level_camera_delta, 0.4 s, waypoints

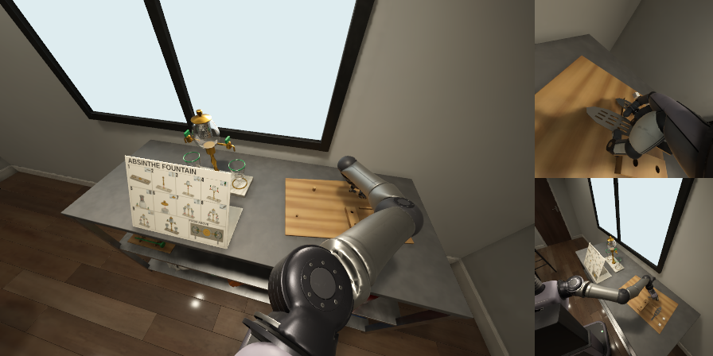R 402 615 496, 6 99 15, 93 0 -37, 16, tips 14 19 91, 14 58 92, 5 37 57, -9 35 51. Base. Head -61 46. Camera 682, 0 72 70, 100 0 0

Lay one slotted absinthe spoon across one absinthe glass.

R353447556507469499497t500501499i500497499m500500500r500500500 B500500500
